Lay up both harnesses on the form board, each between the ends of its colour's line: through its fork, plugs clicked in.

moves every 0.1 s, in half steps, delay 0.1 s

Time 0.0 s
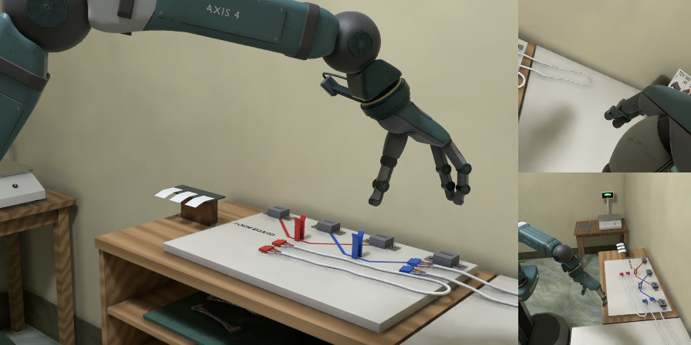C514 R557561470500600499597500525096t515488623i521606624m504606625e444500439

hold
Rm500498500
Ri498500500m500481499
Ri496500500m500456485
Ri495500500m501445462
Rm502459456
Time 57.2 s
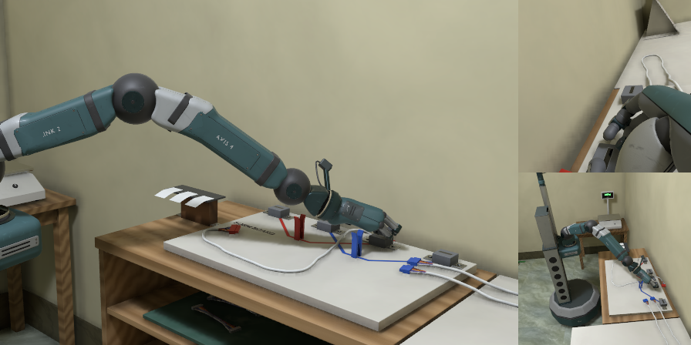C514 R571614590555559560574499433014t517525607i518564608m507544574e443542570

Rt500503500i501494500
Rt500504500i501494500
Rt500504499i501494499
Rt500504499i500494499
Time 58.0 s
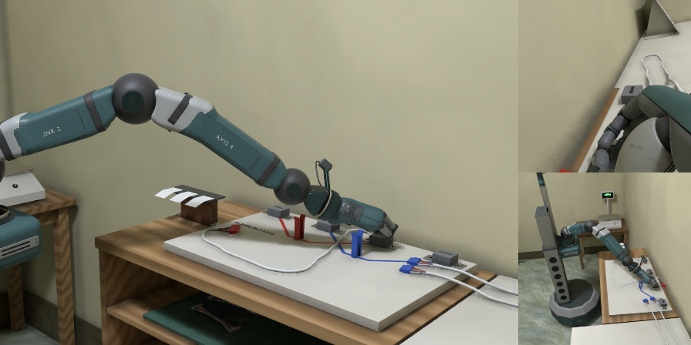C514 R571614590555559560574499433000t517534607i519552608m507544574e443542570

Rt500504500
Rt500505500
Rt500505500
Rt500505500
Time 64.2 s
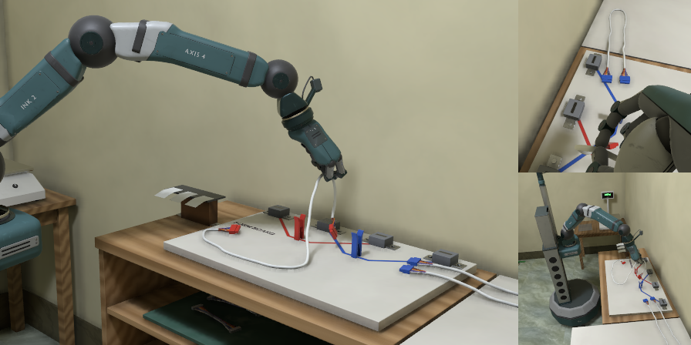C514 R538583589513580559554544428000t519536607i522551609m507545563e425516569

R471500482512548535500t501511494i502490493
R471500482509548536500
R471500482506548534500
R473500482503548535500
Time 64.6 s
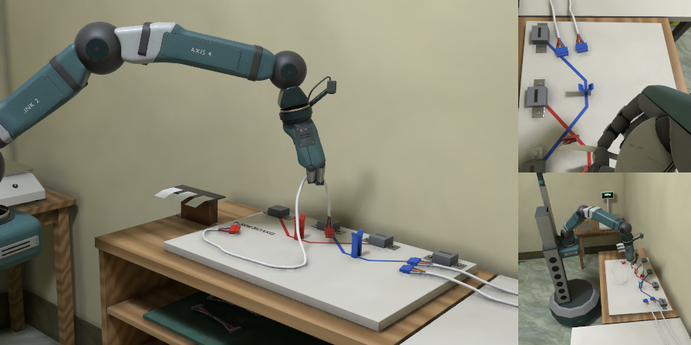C514 R532584585515578561513560421000t518536607i519551609m507545563e428519569

R472498484501548534500
R474500485497550534500
R474500485495550533500
R474500485491548533500
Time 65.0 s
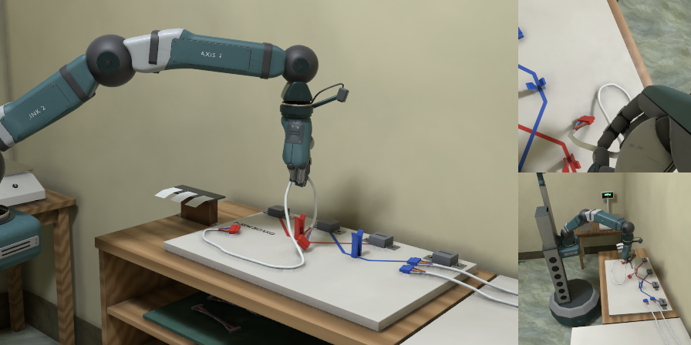C514 R526583581517580557475560424000t518536607i519551609m507545563e433525569

R475498488490544531500
R484500492493526519500
R495500497497508507500
Rt501510495i502491494
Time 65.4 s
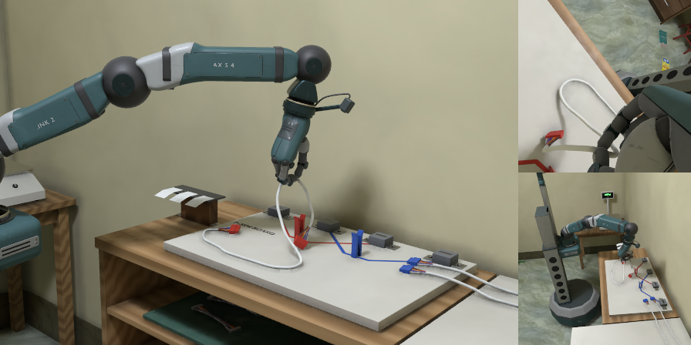C514 R521583578516587546437545436000t518536607i519551609m507545563e439534569

Rt500507497i501493496m500500499
Rt500506497i501494496
hold
R500500500500500500500
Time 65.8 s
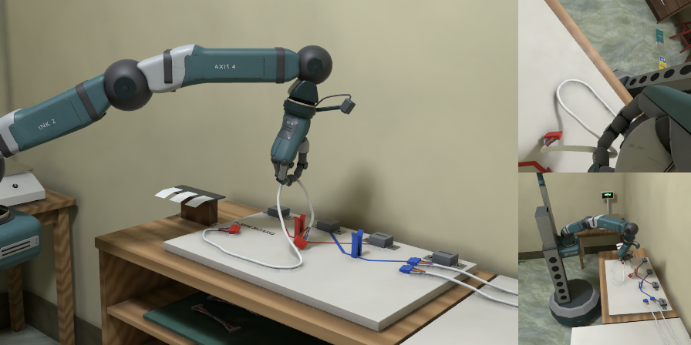C514 R521583578515588546437544437000t518536607i519551609m507545562e440536569

hold
hold
hold
hold
